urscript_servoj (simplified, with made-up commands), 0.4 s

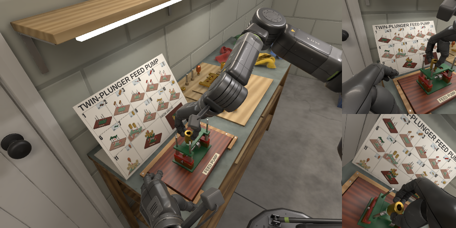R joints 122 20 -104 102 75 -89 106, 529 -56 146, 0 0 -100, 91 -42 0, 19, tips 15 29 124, 24 63 125, 6 64 125, -10 43 56, -22 42 51. L joints 83 60 -67 106 105 -45 20, 519 139 152, -13 -60 -79, -89 43 -18, 96, tips 15 12 123, 21 -106 124, 4 -106 125, -13 -107 122, -28 -104 102. Torso joints 192. Base. Camera 426 362 610, 26 -71 -65, -96 -28 -8
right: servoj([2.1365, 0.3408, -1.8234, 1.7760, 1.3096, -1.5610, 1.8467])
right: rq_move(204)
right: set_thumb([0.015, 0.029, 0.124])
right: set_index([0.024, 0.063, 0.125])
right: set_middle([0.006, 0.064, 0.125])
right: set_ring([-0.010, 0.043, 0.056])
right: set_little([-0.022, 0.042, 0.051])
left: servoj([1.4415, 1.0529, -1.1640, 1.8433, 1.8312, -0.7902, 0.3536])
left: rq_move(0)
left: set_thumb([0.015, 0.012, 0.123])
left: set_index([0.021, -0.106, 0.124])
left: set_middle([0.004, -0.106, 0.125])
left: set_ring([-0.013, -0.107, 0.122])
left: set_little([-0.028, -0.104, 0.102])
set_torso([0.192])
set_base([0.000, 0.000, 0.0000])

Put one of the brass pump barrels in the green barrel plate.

right: servoj([2.1175, 0.3292, -1.8404, 1.7772, 1.2890, -1.5635, 1.8570])
right: rq_move(244)
right: set_thumb([0.016, 0.039, 0.122])
right: set_index([0.023, 0.058, 0.124])
right: set_middle([0.006, 0.058, 0.123])
right: set_ring([-0.010, 0.044, 0.055])
right: set_little([-0.021, 0.042, 0.051])
set_base([0.000, 0.000, -0.0001])
